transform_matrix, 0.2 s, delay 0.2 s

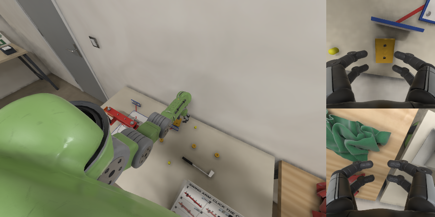R 226 -645 195, 0 0 -100, -31 95 0, 28, tips 18 -22 130, 18 22 130, -18 22 130, -18 -22 130. L 614 188 51, 0 0 -100, -15 99 0, 56, tips 18 36 137, 18 -36 136, -18 -36 137, -18 36 137. Base. Camera 98 36 870, 52 31 -79, 51 -86 0
right matrix: -0.949 -0.314 0.001 0.226 -0.314 0.949 0.002 -0.645 -0.002 0.001 -1.000 0.195; gripper: 0.028; thumb: 0.018 -0.022 0.130; index: 0.018 0.022 0.130; middle: -0.018 0.022 0.130; ring: -0.018 -0.022 0.130
left matrix: -0.988 -0.153 -0.003 0.614 -0.153 0.988 0.001 0.188 0.003 0.001 -1.000 0.051; gripper: 0.056; thumb: 0.018 0.036 0.137; index: 0.018 -0.036 0.136; middle: -0.018 -0.036 0.137; ring: -0.018 0.036 0.137
base: 0.000 0.000 0.000

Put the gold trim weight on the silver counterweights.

right matrix: -0.949 -0.314 0.001 0.226 -0.314 0.949 0.002 -0.644 -0.002 0.001 -1.000 0.195; index: 0.018 0.023 0.131; middle: -0.018 0.022 0.131; ring: -0.018 -0.022 0.131
left matrix: -0.988 -0.153 0.002 0.612 -0.153 0.988 0.000 0.192 -0.002 0.000 -1.000 0.041
